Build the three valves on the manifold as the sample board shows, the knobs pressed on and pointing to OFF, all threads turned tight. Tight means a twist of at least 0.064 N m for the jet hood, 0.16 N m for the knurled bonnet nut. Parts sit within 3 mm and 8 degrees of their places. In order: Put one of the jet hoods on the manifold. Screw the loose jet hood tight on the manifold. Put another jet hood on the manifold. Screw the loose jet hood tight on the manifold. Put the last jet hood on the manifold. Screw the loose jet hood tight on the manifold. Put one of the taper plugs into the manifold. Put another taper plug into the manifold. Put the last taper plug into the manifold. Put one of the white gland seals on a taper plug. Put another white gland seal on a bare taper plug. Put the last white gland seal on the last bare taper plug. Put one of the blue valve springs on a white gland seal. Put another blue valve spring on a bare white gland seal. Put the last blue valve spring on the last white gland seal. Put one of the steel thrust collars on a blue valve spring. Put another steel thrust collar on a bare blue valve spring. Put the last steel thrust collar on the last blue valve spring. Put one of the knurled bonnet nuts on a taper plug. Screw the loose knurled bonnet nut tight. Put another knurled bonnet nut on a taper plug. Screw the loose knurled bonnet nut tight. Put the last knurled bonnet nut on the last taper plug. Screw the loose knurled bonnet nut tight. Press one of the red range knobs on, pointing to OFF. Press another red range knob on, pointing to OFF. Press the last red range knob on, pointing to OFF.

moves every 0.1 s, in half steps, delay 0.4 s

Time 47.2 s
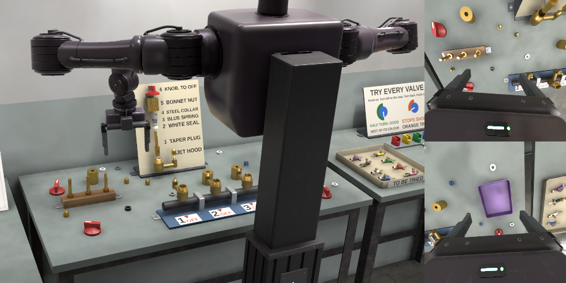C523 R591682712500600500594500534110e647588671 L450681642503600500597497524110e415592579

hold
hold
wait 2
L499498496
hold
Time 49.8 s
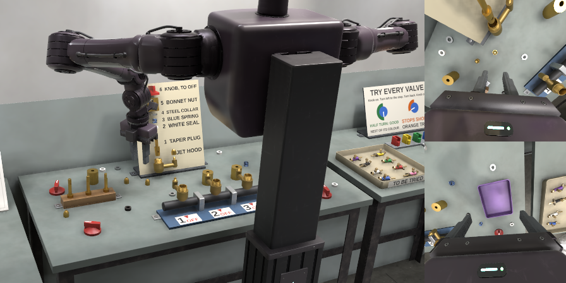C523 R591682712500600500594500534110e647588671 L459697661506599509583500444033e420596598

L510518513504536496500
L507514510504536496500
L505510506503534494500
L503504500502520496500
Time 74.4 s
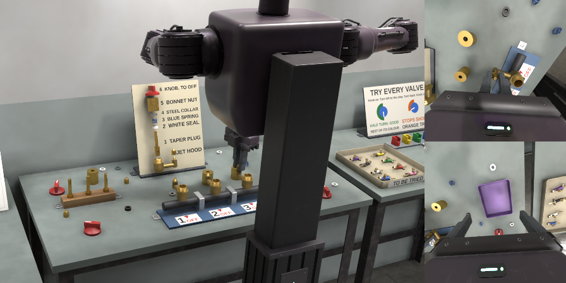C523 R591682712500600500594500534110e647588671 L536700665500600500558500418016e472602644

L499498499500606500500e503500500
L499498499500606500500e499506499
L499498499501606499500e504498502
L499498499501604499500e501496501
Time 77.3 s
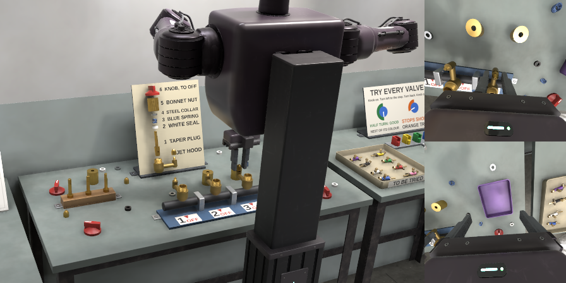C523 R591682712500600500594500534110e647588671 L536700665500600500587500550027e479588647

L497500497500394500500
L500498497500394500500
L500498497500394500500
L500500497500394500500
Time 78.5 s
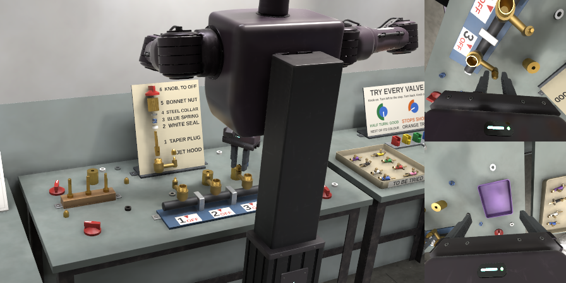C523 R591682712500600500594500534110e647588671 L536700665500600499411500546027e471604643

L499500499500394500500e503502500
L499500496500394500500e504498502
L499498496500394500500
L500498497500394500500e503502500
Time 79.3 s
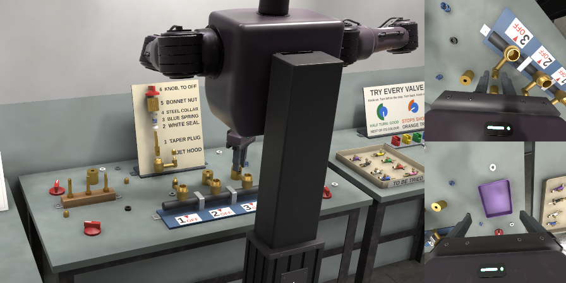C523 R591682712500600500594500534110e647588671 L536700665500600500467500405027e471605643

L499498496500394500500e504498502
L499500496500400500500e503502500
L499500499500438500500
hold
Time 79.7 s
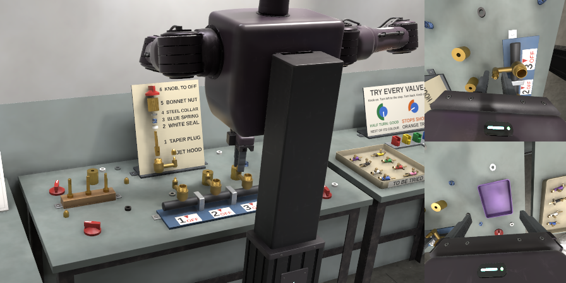C523 R591682712500600500594500534110e647588671 L536700665500600500536500407027e471605643

hold
L500498497500500500482
hold
hold
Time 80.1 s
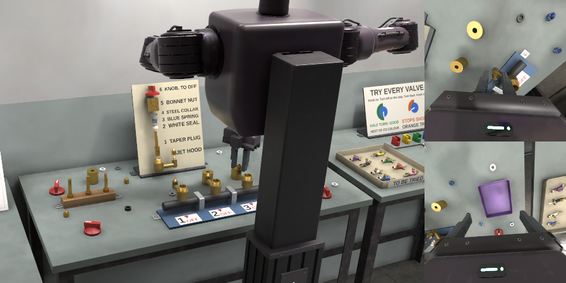C523 R591682712500600500594500534110e647588671 L536700665500600500586500449027e471606643

hold
hold
hold
L497498497501506499500
L497498497501544499504
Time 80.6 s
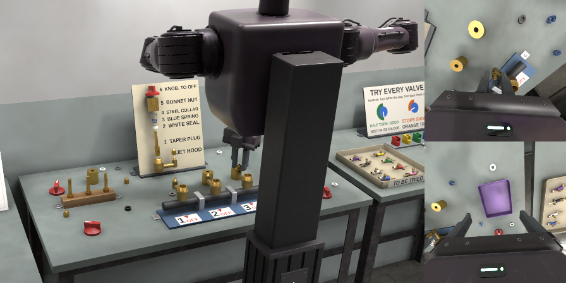C523 R591682712500600500594500534110e647588671 L536700665500600500586500450016e471606643

L497498497500586500500
L497498497501604501500e514464512
L497498497501606501500
L497498497500606500500
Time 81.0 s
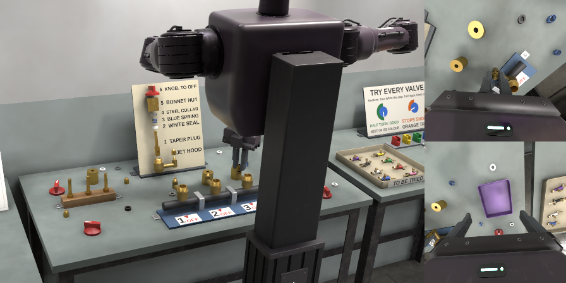C523 R591682712500600500594500534110e647588671 L536700665500600500583500444016e471605643

L497498497500606500500e521460511
L497498497501606501500e518472508
L497498497501606501500e508488503
L499498499500606500500e507500502
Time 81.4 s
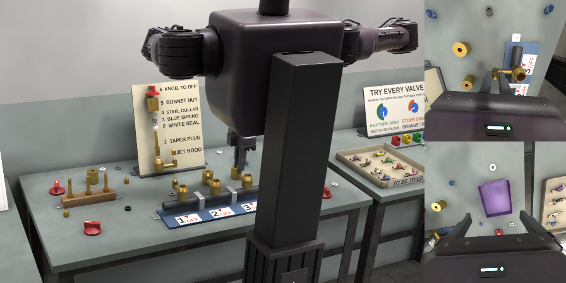C523 R591682712500600500594500534110e647588671 L536700665500600500521500402016e473597645

L499498499500606500500e503502500
L499498499501606499500e504500502
L499498499500606500500e503502500
L499498499501606501500e499502499
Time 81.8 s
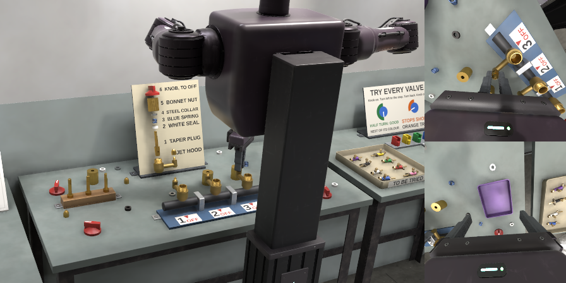C523 R592682712500600500594500534110e647588671 L536700665500600500452500412016e475593646

L499498499501604499500e500500500
L499498499501606499500e504500502
L499498499500606500500e503500500
L499498499500606500500e503502500
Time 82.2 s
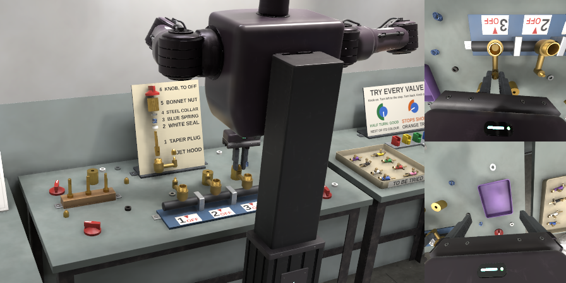C523 R591682712500600500594500534110e647588671 L536700665500600499404500474016e476593646

L499498499501606499500e500502500
L499498499501606499500e500502500
L499498499500606500500e507494502
L499498499500606500500e504496502
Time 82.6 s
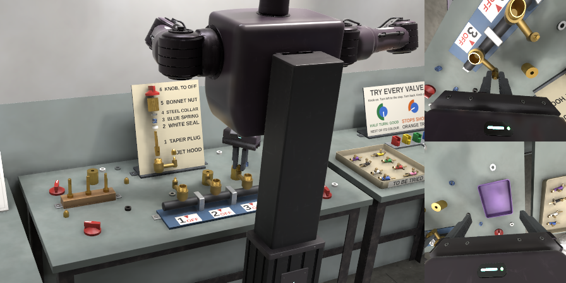C523 R591682712500600500594500534110e647588671 L536701665500600500414500551016e475593646

L499498499500606500500e500502500
L499498499500608500500e503500500
L499498499500606500500
L500496497500606500500
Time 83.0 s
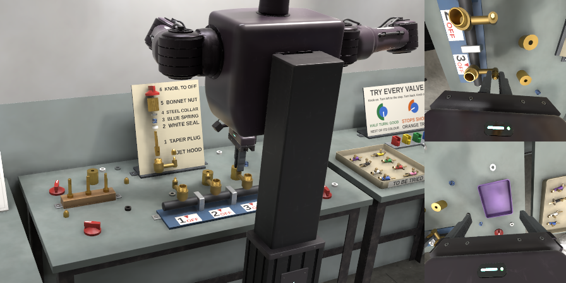C523 R591682712500600500594500534110e647588671 L536701665500600500477500597016e476593646

L500496497500598500511
L499496499500562500500
hold
hold
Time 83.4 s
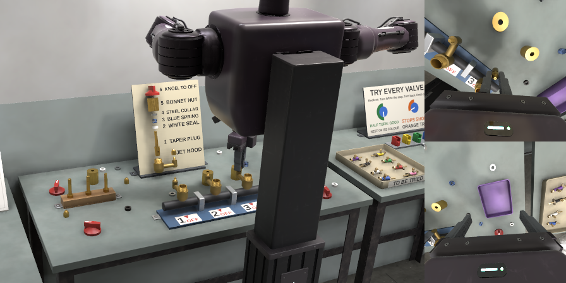C523 R591682712500600500594500534110e647588671 L536701665500600500554500584016e476591646

hold
L499500496
hold
hold
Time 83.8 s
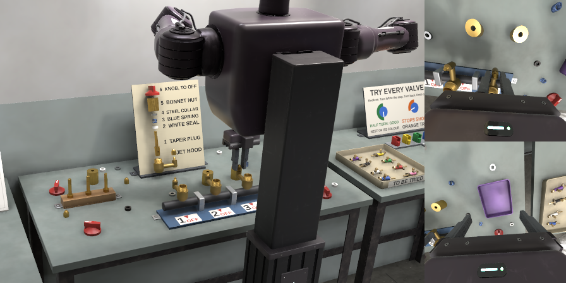C523 R591682712500600500594500534110e647588671 L536700666500600500587500549027e479586647

hold
L500498497500456500500
L500498497500412500500
L497500497501396501500
L497500497501394501500
L500500497501394499500
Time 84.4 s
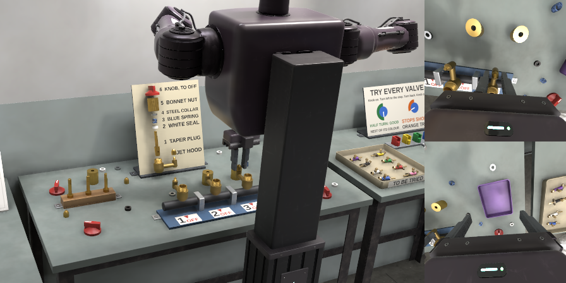C523 R591682712500600500594500534110e647588671 L536700665500600500587500550027e479586647

L500498497501394499500
L500498497500394500500
L499500499500394500500
L500500497500394500500
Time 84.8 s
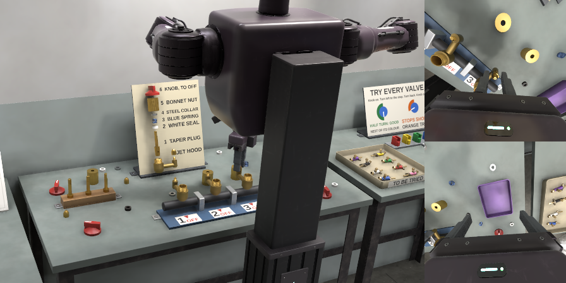C523 R591682712500600500594500534110e647588671 L536700665499600500531500595027e475594646

L499498496500396500500e496516496
L497498497501394501500
L500498497500394500500e503502500
L500500497500394500500e504498502
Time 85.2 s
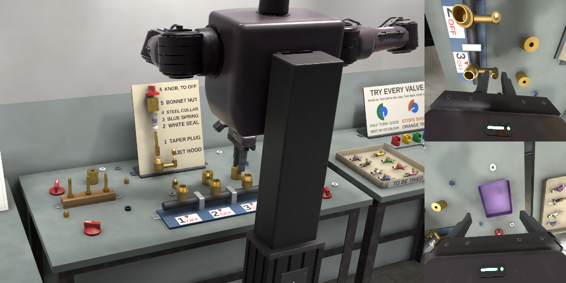C523 R591682712500600500594500534110e647588671 L536700665500600500453500588027e472602644

L499500499501394501500e504498502
L499500496500394500500e504498502
L500498497500394500500e503500500
L500498497500394500500e504498502
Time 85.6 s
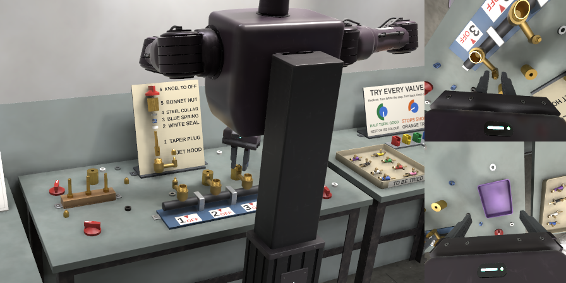C523 R591682712500600500594500534110e647588671 L536700665500600500404500527027e471605643

L499500499500394500500e503504500
L499498499500394500500e500500500
L499498496500394500500e503502500
L499498496500396500500e503502500
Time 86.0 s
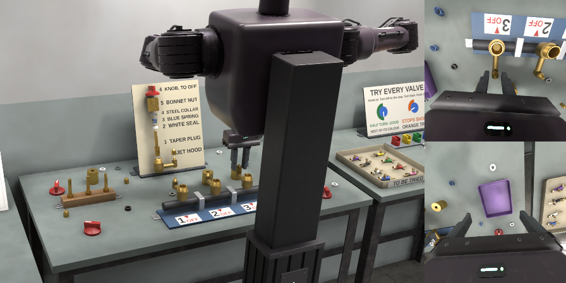C523 R591682712500600500594500534110e647588671 L536701665500600500414500449027e471605643

L499500496500394500500e504498502
L499500499500394500500e504500502
L499498499500394500500e504498502
L499498499500394500500e503504500
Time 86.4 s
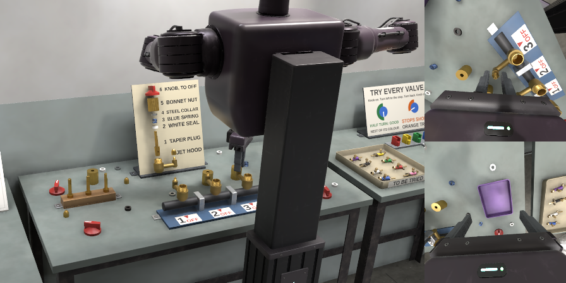C523 R591682712500600500594500534110e647588671 L536700665500600500477500403027e471605643

L500498497500402500500e504500502
L499500496500440500500
L499498496500480500500
L499500496500496500500e501494501
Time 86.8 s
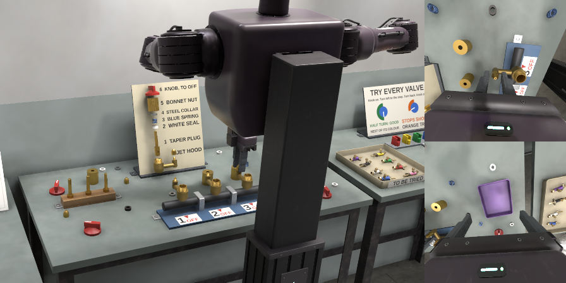C523 R591682712500600500594500534110e647588671 L536701665500600500554500416027e471605643

L499500499500500500483
hold
L500498497
hold
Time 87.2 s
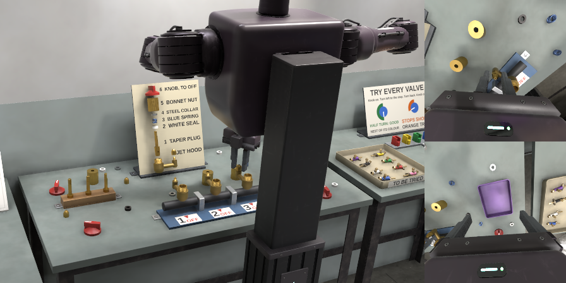C523 R591682712500600500594500534110e647588671 L536701665500600500586500450027e471605643

hold
hold
L499498499500506500494
L499498499500542500500
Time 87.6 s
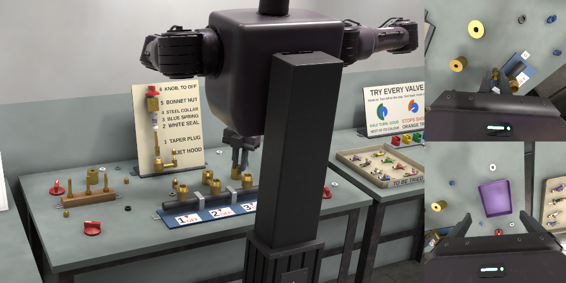C523 R591682712500600500594500534110e647588671 L536701665500600500586500450016e472604643

L499498499503582500500
L499498499501598499500
L499498499500600500500e515464510
L499498499501600501500
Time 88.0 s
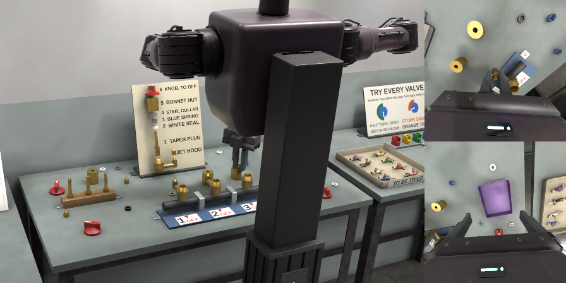C523 R591682712500600500594500534110e647588671 L536701665500600499579500438016e472603643

L499498499501602501500
L499498499500602500500e510482505
L499498499500600500500e500496500
L499498499501600499500e500498500
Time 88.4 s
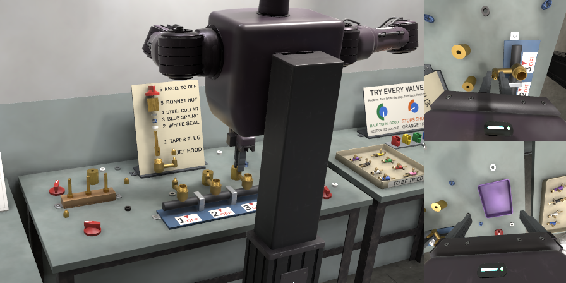C523 R591682712500600500594500534110e647588671 L536701665500600500515500401016e474596645

L499498499501600499500e504498502
L499498499501602501500e499504499
L499496499501602501500e503500500
L499496499500600500500e503500500
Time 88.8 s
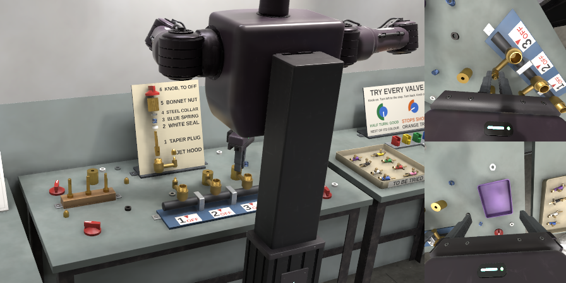C523 R591682712500600500594500534110e647588671 L536701665500600500442500418016e475594646

L499496499500600500500e500496500
L499496499501602499500e504498502
L499496499500602500500e503500500
L499496499500600500500e503502500
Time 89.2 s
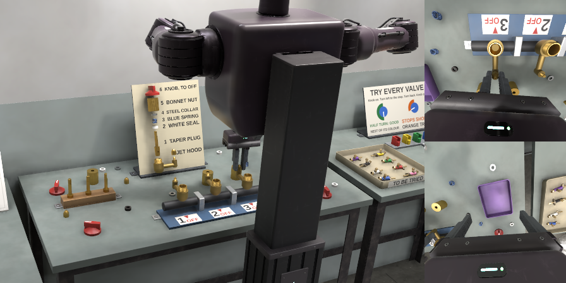C523 R591682712500600500594500534110e647588671 L536701665500600500404500472016e476594646

L499496499501602499500e500504500
L499496499501602499500e500504500
L499496499500602500500e504496502
L499496499500602500500e504498502
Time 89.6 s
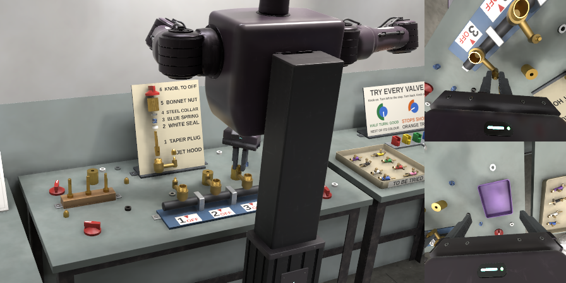C523 R591682712500600500594500534110e647588671 L536701665500600500412500547016e476594646

L497496497500600500500e504496502
L497498497500600500500e500496500
L499498499500596500511e499506499
L499498499500562500500
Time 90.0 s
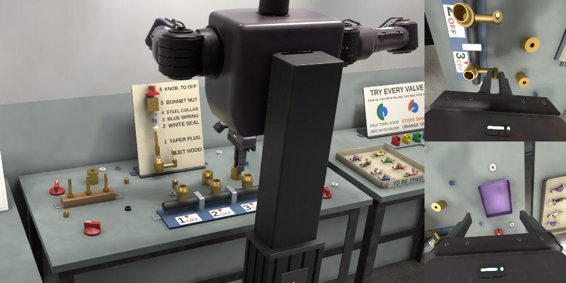C523 R591682712500600500594500534110e647588671 L536701665500600500470500595015e476594646

hold
hold
hold
hold
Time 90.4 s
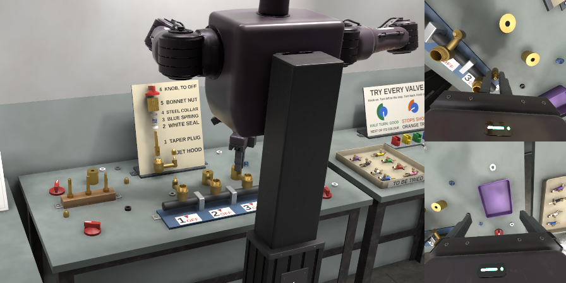C523 R591682712500600500594500534110e647588671 L536701665500600500540500592016e475594646

hold
L499498496
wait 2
L500498497500456500500
L500498497500412500500
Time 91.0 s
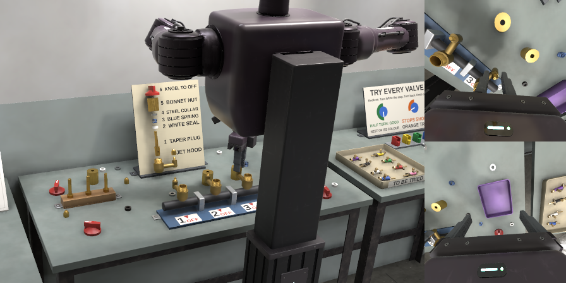C523 R591682712500600500594500534110e647588671 L536701665500600500541500591027e475594646

L497500497500396500500
L497500497501394501500
L497500497501394501500
L500498497500394500500e495528491
L500498497500394500500e499516496
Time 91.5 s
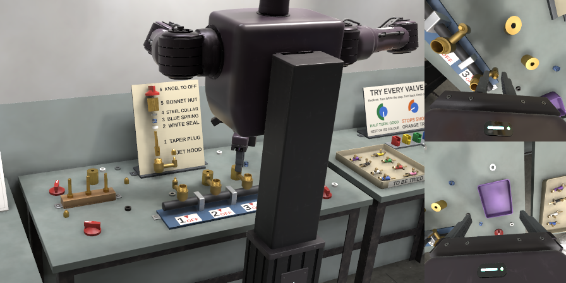C523 R591682712500600500594500534110e647588671 L536701665500600500510500600027e474597645

L500500497500394500500e500500500
L500500497500394500500
L499496499501398501506e500498500
L493482498501422501500e498482504
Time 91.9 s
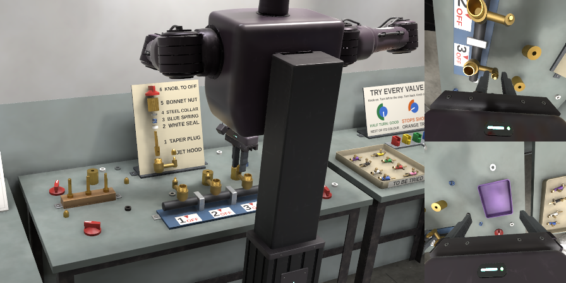C523 R591682712500600500594500534110e647588671 L536701665500600500435500576027e472604643

L489466502501450499500e491470505
L472460505500462500500e479458504
L452458507500464500500e463448499
L431466502500464500500e445456488
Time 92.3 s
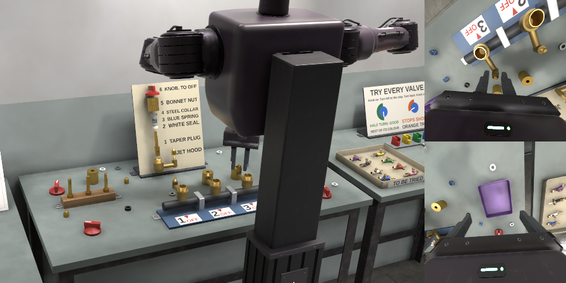C523 R591682712500600500594500534110e647588671 L536701665500600500400500506027e471605643

L418476495500464500500
L414486485500464500500
L416494475500464500500
L419500466500464500500
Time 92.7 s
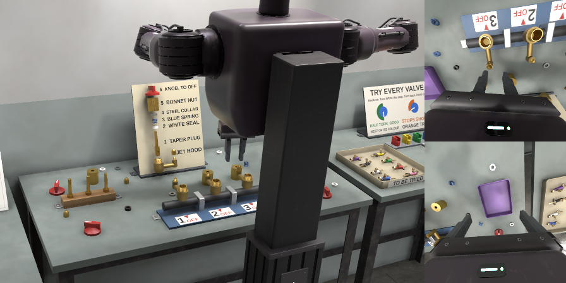C523 R592682712500600500594500534110e647588671 L530693667500600500404500473033e466596643

L419504461500464500500
L419508461500464500500
L420510462500464500500
L419512464500464500500
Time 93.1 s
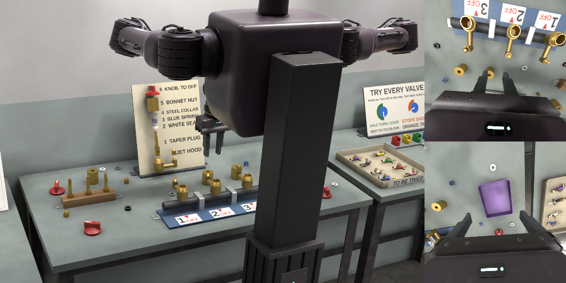C523 R591682712500600500594500534110e647588671 L512689665500600501415500447033e450593636

L417512468499464501500e452498441
L416516475499464501500e458498441
L417518482500464500500e464500441
L415522492500464500500e469500447
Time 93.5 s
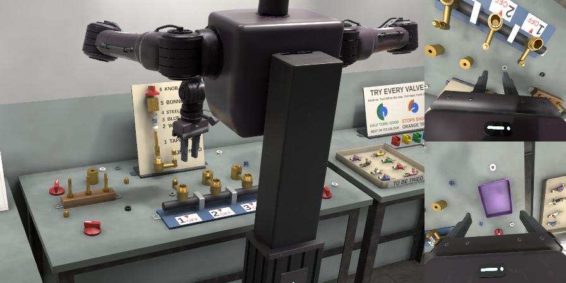C523 R591682712500600500594500534110e647588671 L492691656500600501436501423033e431595619

L418522506500464500500
L422524522500464500500
L427526536500464500500e499520490
L434528546500464500500
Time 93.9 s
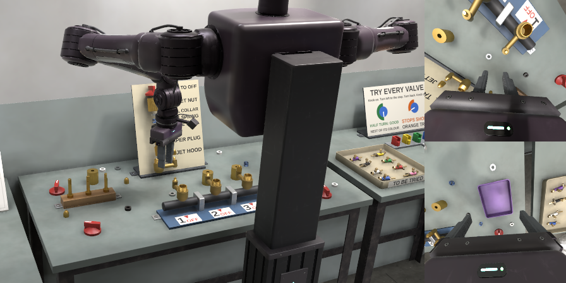C523 R591682712500600500594500534110e647588671 L476695651500600500456500410033e424594609

L442528555500464500500
L455526554501464501500
L466524549501464501500
L479522533503464500500
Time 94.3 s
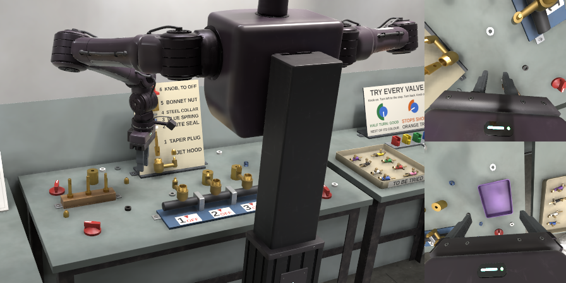C523 R591682712500600500594500534110e647588671 L459700656500600500483500401033e421596602

L488520519503468500500
L493512507500480500500
hold
hold
